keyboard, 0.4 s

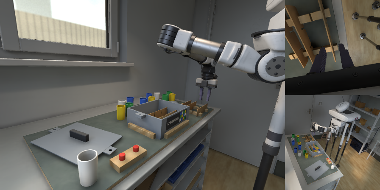R 390 201 841, 0 100 0, 75 0 -66, 30. Base. Camera 315, 1 22 97, 100 -4 0

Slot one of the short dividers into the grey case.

> d5 f35 w14 x4
